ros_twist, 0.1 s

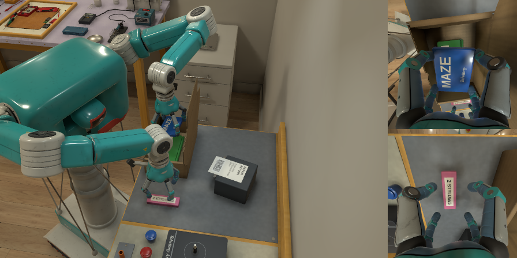R 477 -49 865, 0 0 -100, 33 94 0, 76, tips 0 -45 123, 44 0 123, 0 44 123, -44 0 123. L 354 160 918, 6 4 -100, 44 90 7, 92, tips 0 55 124, 49 0 124, 0 -51 124, -54 0 124. Base. Camera 933 -542 1735, -41 61 -68, 82 57 0

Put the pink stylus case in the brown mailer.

right_twist: {linear: {x: 0.000, y: 0.000, z: 0.000}, angular: {x: 0.00, y: 0.00, z: 0.00}}
right_gripper: {position: 0.076}
right_thumb: {thumb_x: 0.000, thumb_y: 0.000, thumb_z: 0.000}
right_index: {index_x: 0.000, index_y: 0.000, index_z: 0.000}
right_middle: {middle_x: 0.000, middle_y: 0.000, middle_z: 0.000}
right_ring: {ring_x: 0.000, ring_y: 0.000, ring_z: 0.000}
left_twist: {linear: {x: 0.022, y: -0.042, z: -0.038}, angular: {x: 0.01, y: -0.03, z: 0.27}}
left_gripper: {position: 0.078}
left_thumb: {thumb_x: 0.000, thumb_y: 0.000, thumb_z: 0.000}
left_index: {index_x: 0.000, index_y: 0.000, index_z: 0.000}
left_middle: {middle_x: 0.000, middle_y: 0.000, middle_z: 0.000}
left_ring: {ring_x: 0.000, ring_y: 0.000, ring_z: 0.000}
cmd_vel: {linear: {x: 0.000, y: 0.000}, angular: {z: 0.00}}
